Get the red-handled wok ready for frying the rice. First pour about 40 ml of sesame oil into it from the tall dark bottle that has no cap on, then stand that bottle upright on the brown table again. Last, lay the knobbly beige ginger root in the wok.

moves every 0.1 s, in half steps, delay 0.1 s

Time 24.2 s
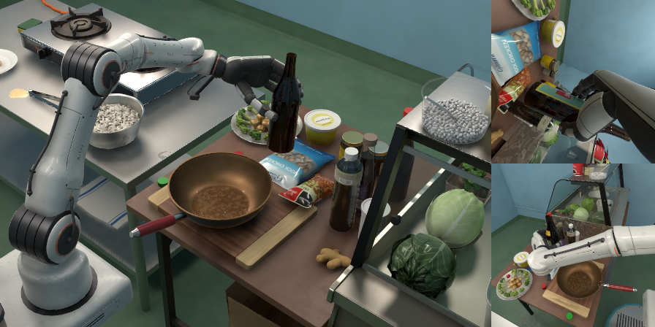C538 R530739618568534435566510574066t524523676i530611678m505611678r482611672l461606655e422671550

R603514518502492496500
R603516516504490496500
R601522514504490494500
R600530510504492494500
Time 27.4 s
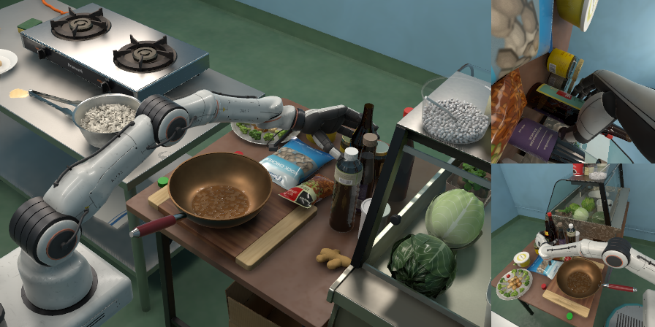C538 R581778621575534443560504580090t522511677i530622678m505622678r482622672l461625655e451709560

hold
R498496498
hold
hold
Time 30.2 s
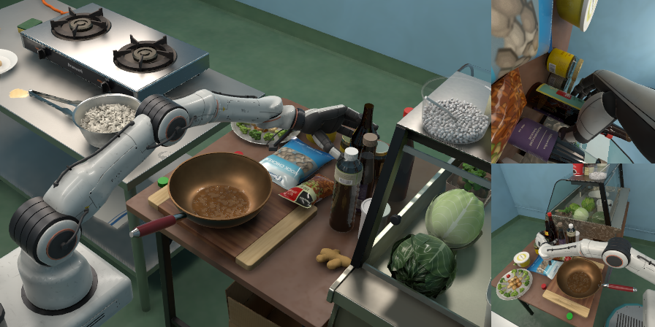C538 R581778621575534443560504580090t522511677i530622678m505622678r482622672l461626655e451708560

hold
hold
hold
hold
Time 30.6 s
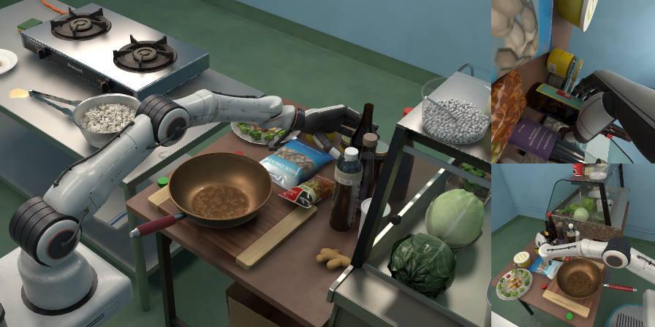C538 R581778621575534443560504580090t522511677i530622678m505622678r482622672l461626655e451708560

hold
hold
hold
hold
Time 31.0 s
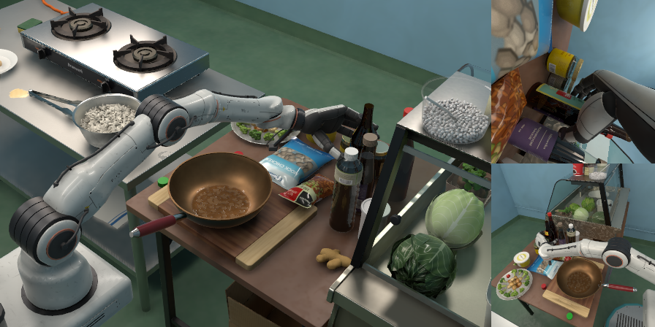C538 R581778621575534443560504580090t522511677i530622678m505622678r482622672l461626655e451708560

hold
R496496502
R481490513
R466482523
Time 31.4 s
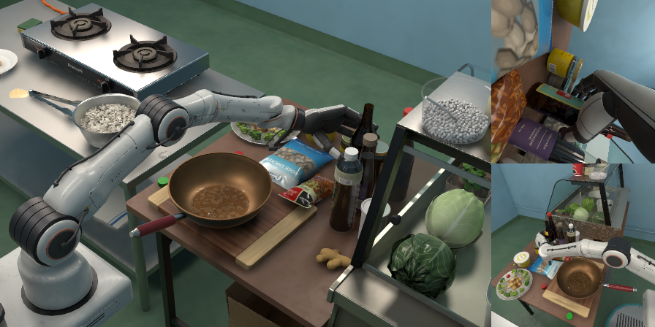C538 R580777621575534443560504580090t522511677i530622678m505622678r482622672l461626655e450708560

R451474534
R445470540t500503500i500498500m500497500r500497500l500498500
R441454539502498500500t500505500i500496500m500495500r500496500l500496500
R441438529504496500500i500496500l500496500
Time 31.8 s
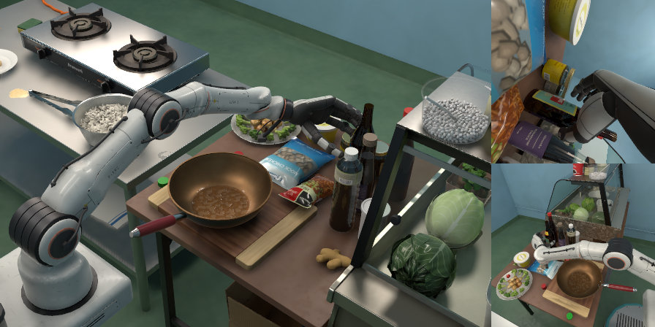C538 R570772630575534443559504581087t522512677i530621678m505620678r482621672l461624655e444702563

R451414512510494503500t500503500i500499500m500499500
R461402491518492503500t500513499i500494499m500497499
R477396466522492506500t500502500i500499500m500499500
R488398447525490508500t499498500m501500500
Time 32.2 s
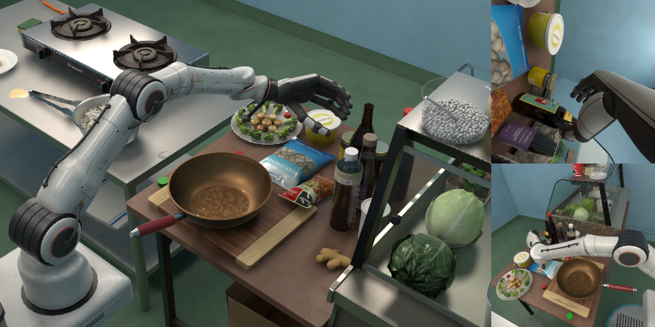C538 R560754631578539451554497584073t522521676i530616678m505616678r482618673l461621655e436683554

R500406430527492508500m500501500
R507416414527492508500m500501500
R514430405525494510500
R518440397527494512500
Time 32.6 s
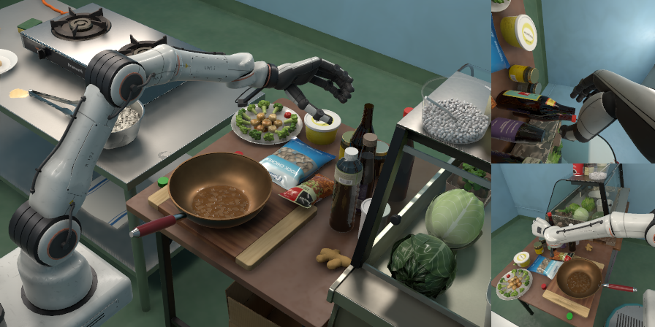C538 R560735617579552466548483586079t521516677i530617678m505617678r482618673l461621655e429665535

R523454391527496514500
R525466390523496514500
R527478390521498516500
R525488390521500518500
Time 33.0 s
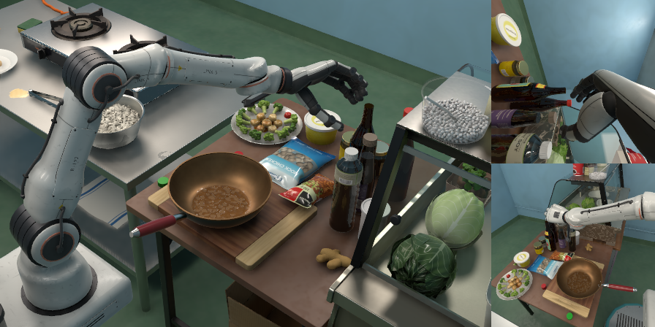C538 R564727596574564480546472584080t521516677i530617678m505617678r482618673l461621655e424657519

R519498411515500515500
R511506437509500511500
R508510448507500509500
R508508448507500511500
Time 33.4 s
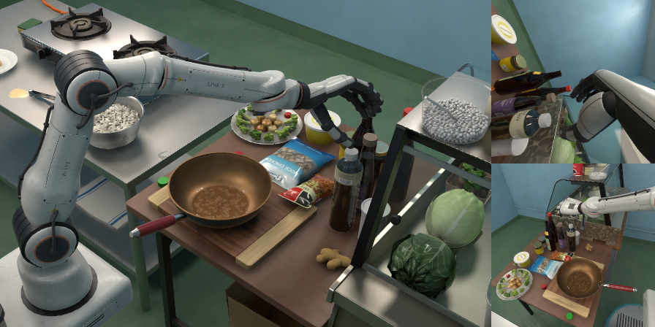C538 R568727579567573488549469582080t521516677i530617678m505617678r482618673l461621655e424655512

R509518435507500515500
R511534415508500523500
R508552404510500531500
R499562410509500533500
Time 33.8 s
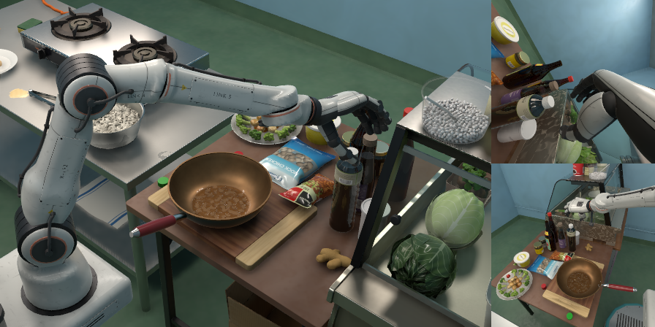C538 R570733564556582494552470580080t521516677i530617678m505617678r482618673l461621655e427656508

R490570423507500535500
R483578434507500535500
R478586446505500535500
R473588458503498534500
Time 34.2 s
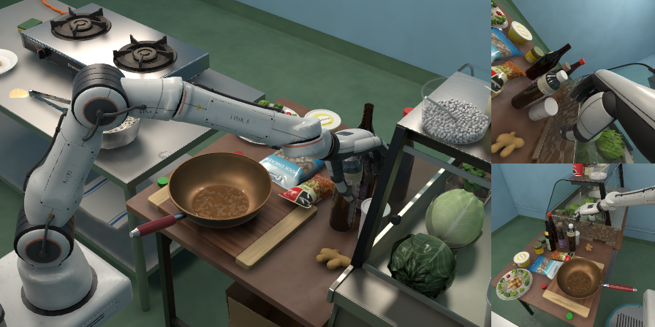C538 R567751548533594500558480579080t521516677i530617678m505617678r482618673l461621655e435660504

R468594469501498532500
R470596480502498528500
R473596490500498524500
R480592496500498520500
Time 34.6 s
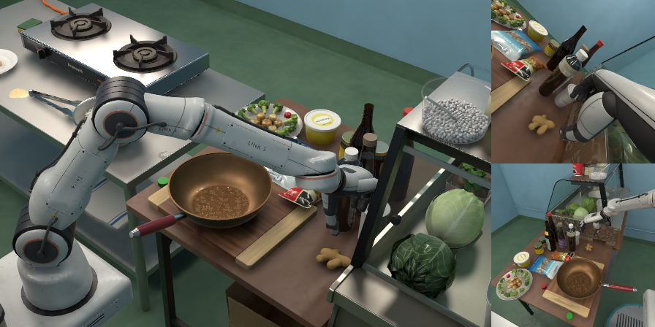C538 R559772542510599502560493580080t521516677i530617678m505617678r482618673l461621655e446666503

R488572499501498514500
R494552500
R496526500500500502500
R496508500
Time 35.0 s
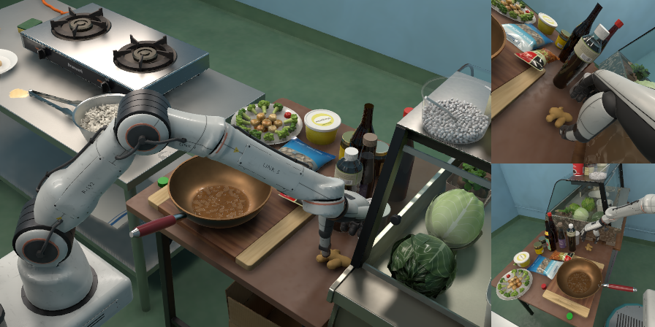C538 R557787542501600502560498580080t521516677i530617678m505617678r482618673l461621655e452671503

hold
hold
hold
hold
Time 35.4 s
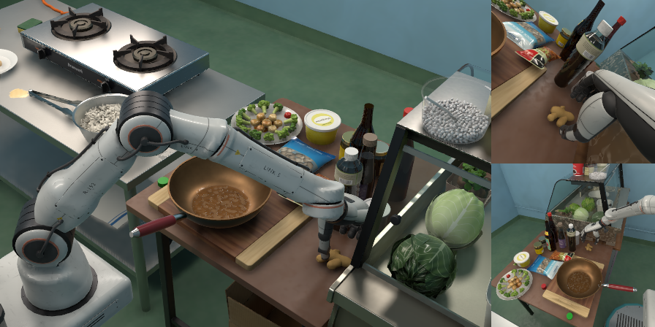C538 R556787542501600502560498580080t521516677i530617678m505617678r482618673l461621655e452671503

hold
R498498502
hold
hold
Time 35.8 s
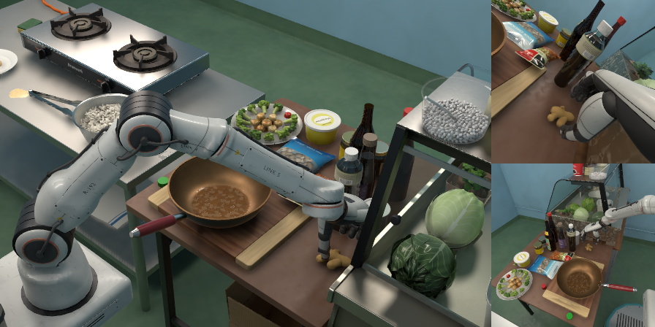C538 R556787542501600502560498580080t521516677i530617678m505617678r482618673l461621655e452671503

hold
hold
hold
hold
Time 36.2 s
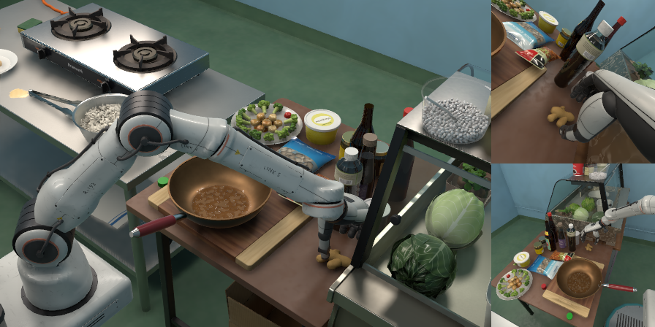C538 R556787542501600502560498580080t521516677i530617678m505617678r482618673l461621655e452671503

hold
hold
hold
hold
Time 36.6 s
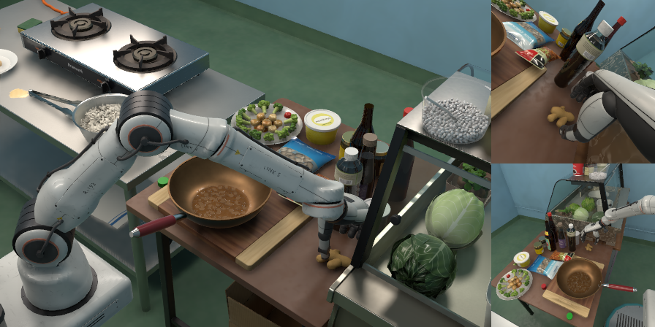C538 R556787542501600502560498580080t521516677i530617678m505617678r482618673l461621655e452671503

hold
hold
hold
hold
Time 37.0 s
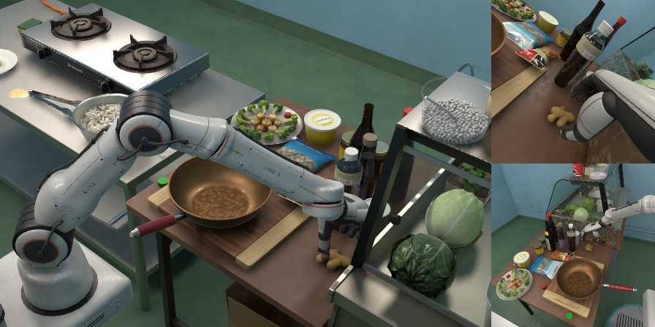C538 R556787542501600502560498580080t521516677i530617678m505617678r482618673l461621655e452671503

hold
hold
hold
hold
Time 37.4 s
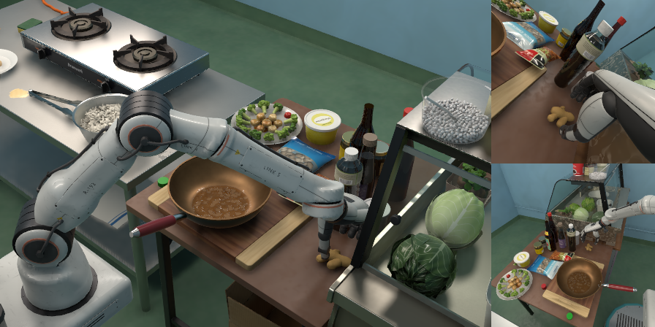C538 R556787542501600502560498580080t521516677i530617678m505617678r482618673l461621655e452671503

hold
hold
hold
hold
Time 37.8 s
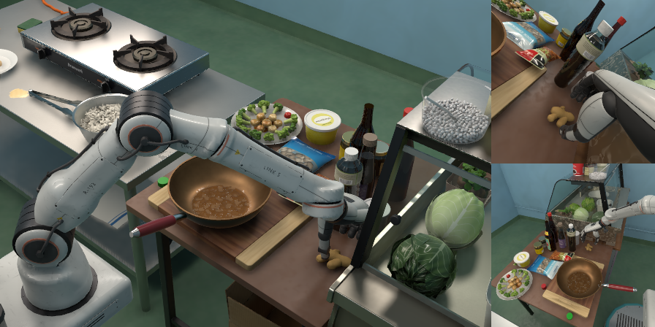C538 R556787542501600502560498580080t521516677i530617678m505617678r482618673l461621655e452671503

hold
hold
hold
hold
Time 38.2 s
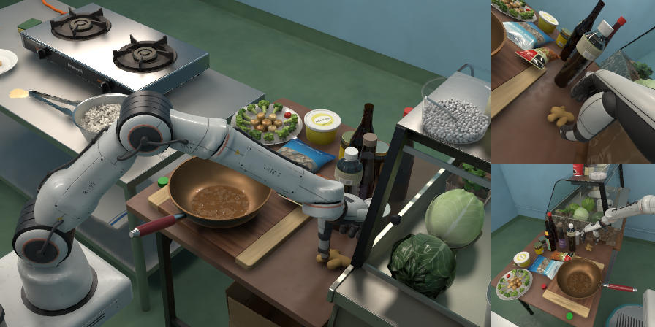C538 R556787542501600502560498580080t521516677i530617678m505617678r482618673l461621655e452671503

hold
hold
hold
hold
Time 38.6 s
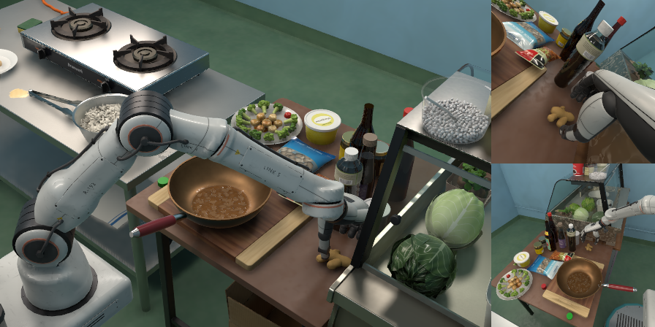C538 R556787542501600502560498580080t521516677i530617678m505617678r482618673l461621655e452671503

hold
hold
hold
hold
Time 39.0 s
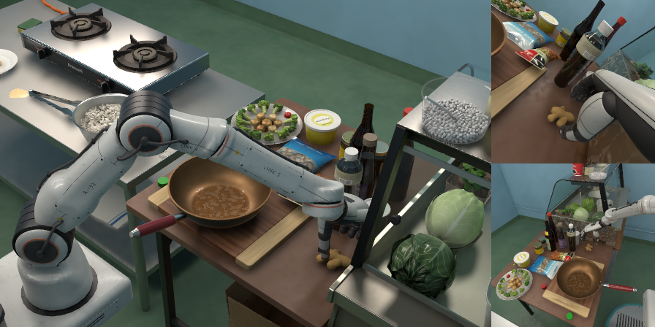C538 R556787542501600502560498580080t521516677i530617678m505617678r482618673l461621655e452671503

hold
hold
hold
hold
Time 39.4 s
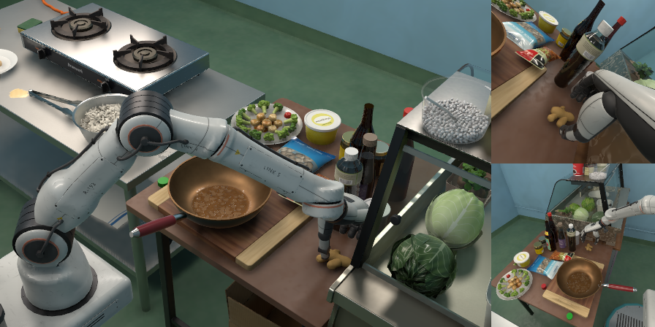C538 R556787542501600502560498580080t521516677i530617678m505617678r482618673l461621655e452671503

hold
hold
R492514503
R485532507500498500500
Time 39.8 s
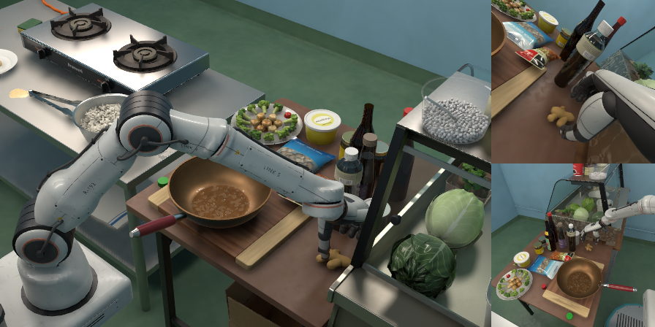C538 R556788542501600502560498580080t521516677i530617678m505617678r482618673l461621655e452671503

R485536507
R490530503
R494524502
R496524500
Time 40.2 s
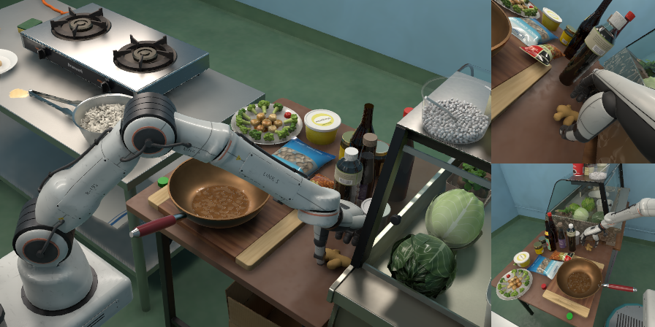C538 R554795543500600502559498581080t521516677i530617678m505617678r482618673l461621655e454673504

R498522500
R498522500
R498520500
R498518500
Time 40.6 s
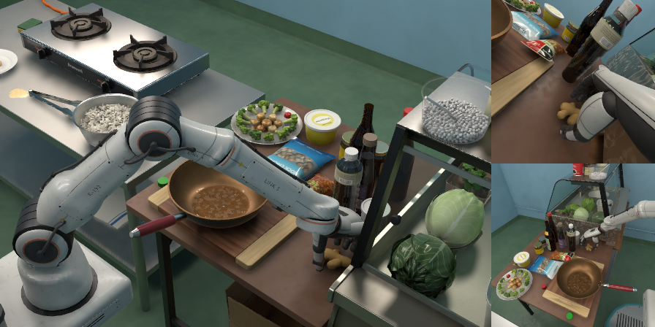C538 R554801543500600502559498581080t521516677i530617678m505617678r482618673l461621655e456675504

R498512500
hold
R496504500500500498500
hold
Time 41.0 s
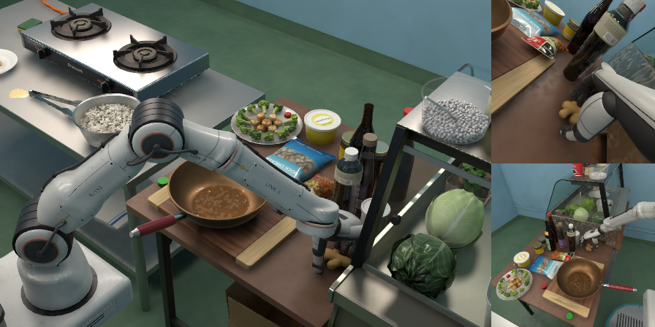C538 R554802543500600501559499581080t521516676i530617678m505617678r482618673l461621655e457676504

hold
hold
hold
Rt501499500
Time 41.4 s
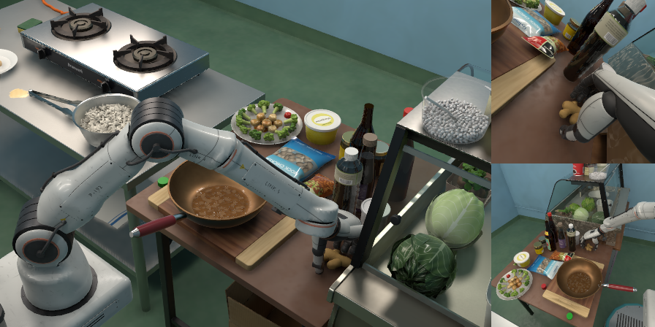C538 R554802543501600501559499581080t521516676i530617678m505617678r482618673l461621655e457676504

hold
hold
Rt501499501
hold
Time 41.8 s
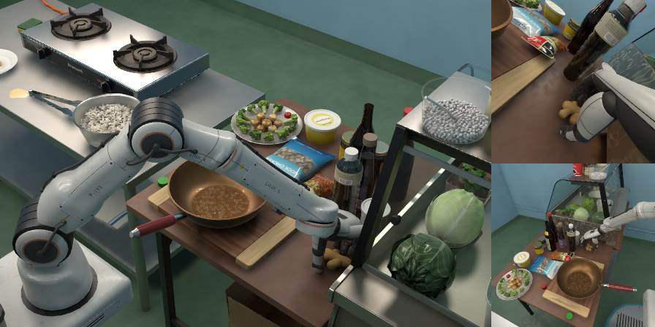C538 R554802543501600501559499581080t521516676i530617678m505617678r482618673l461621655e457676504

hold
R498500500t500501500i500499500m500498500r500498500
R498498500t500504500i500495500m500495500r500495500l500496500
Rr500495500
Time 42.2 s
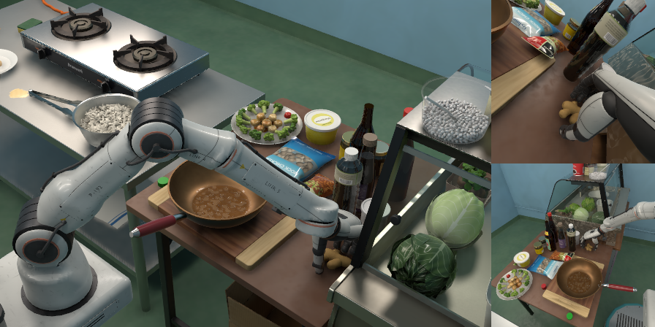C538 R554802544500600501559499581079t521516677i530617678m505616678r482617673l461621655e457676504

Ri500495500m500495500r500495500
Rt500504500i500495500m500495500r500495500l500497500
Rt500504500i500495500m500495500r500495500l500497500
Rt500504500i500494500m500495500r500495500l500497500
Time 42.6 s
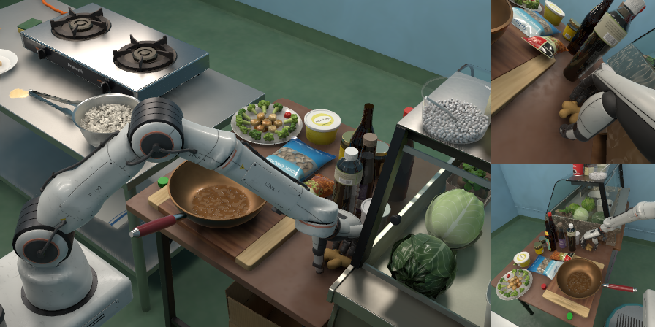C538 R554802543501600501559499581069t521519677i530610678m506610678r482611673l461615655e457675504

Rt500505500i500494500m500495500r500495500l500497500
Rt500505500i500494500m500495500r500495500l500497500
Rt500505500i500494500m500495500r500495500l500497500
Rt500506500i500494500m500495500r500495500l500497500
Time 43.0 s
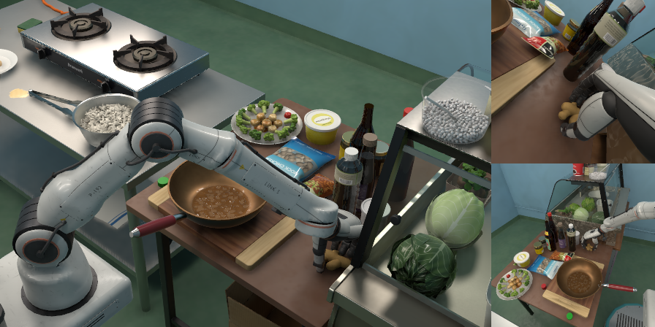C538 R554802543501600501559499581059t521522677i530603678m506604678r482604673l461612655e457675504

Rt500506500i500494500m500495500r500495500l500497500
Rt500506500i500494500m500495500r500495500l500497500
Rt500507500i500494500m500495500r500495500l500497500
Rt500505499i500498499m500500499r500493500l500494500
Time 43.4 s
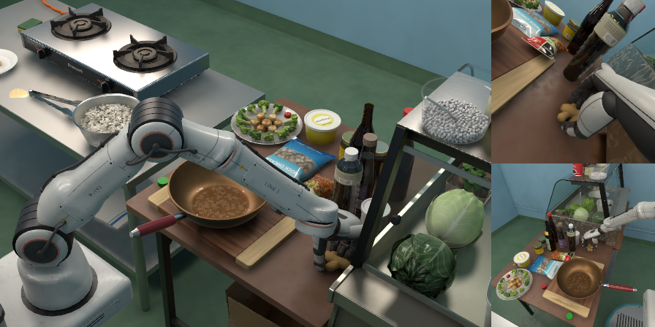C538 R554802543501600501559499581051t521525677i530596679m506599678r482598673l461608655e457675504

Rt500509498i500498499m500500499r500495500l500489500
Rt501512498i500496499m500499499l500489500
R498498500t501512498i500495499m500497499
R498490500i500493499m501495499r500499500l500496500
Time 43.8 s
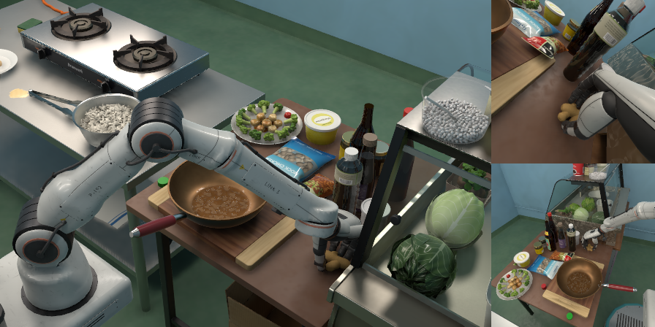C538 R554802543501600501559498581048t521528677i530596678m505600678r482593673l461597655e457675504

R498478500m501494499r500498500
R496464500
R496458502
R494456504
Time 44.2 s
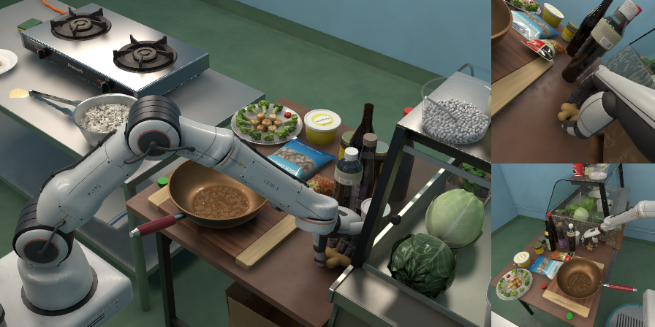C538 R554797544501600502559498581047t522529677i531594678m506599678r482592673l461594655e454673504

R494462504
R496476502
R498490500
hold
